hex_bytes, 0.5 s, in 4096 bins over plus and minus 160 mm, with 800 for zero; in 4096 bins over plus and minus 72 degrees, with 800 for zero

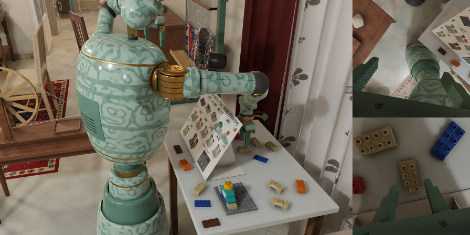R 319 873 1324, 1 100 -1, 22 -2 -97, 45. L -110 444 1557, 0 100 1, 65 1 -76, 110. Base. Camera 932, -1 49 87, 100 1 0

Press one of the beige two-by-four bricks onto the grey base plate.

8287F78D88037FB82B96C800800800800800800000800800800
